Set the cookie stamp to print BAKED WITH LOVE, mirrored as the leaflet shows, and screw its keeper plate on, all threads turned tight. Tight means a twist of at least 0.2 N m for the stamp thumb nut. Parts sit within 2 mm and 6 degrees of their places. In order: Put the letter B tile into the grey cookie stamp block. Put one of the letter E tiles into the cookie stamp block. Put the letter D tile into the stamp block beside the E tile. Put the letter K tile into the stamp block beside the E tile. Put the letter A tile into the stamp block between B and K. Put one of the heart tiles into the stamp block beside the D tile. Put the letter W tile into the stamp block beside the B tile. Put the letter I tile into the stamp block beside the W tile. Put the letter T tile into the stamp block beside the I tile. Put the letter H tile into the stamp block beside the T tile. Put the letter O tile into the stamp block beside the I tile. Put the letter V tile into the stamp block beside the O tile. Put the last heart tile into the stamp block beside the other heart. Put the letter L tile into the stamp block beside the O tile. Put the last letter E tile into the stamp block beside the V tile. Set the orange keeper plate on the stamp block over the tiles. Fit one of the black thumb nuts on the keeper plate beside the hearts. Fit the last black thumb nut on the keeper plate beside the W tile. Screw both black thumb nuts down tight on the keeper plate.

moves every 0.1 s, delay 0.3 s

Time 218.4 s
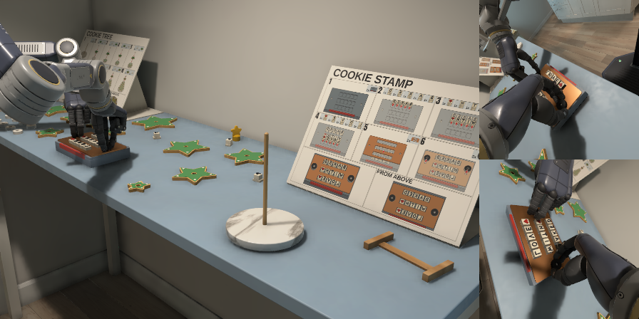C520 R408605574500600500525500597019t514529624i523563625m506563625r490542556l478542551e398551471 L380605603500600500474500596018t517471624i524438625m507437625r490458556l478459551e302554622

R500500501499541500500 L501499500499541500500
R500500501499538500500 L501499500499538500500
R499500500499532500500t504512497i500498499e470514531 L501499500500532500500
R498501498499524500500 L501499499500525500500
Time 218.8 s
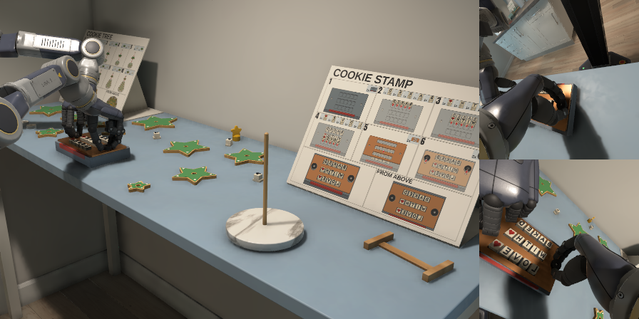C520 R409605575500600501578500563020t514528624i523562625m507562625r490543556l478542551e376568480 L380605603500600500535500594019t517471624i524438625m507437625r490457556l478459551e320543622

R497500498499514500500 L501499499500514500500t495490497i499505499
Rt504513497
hold
hold
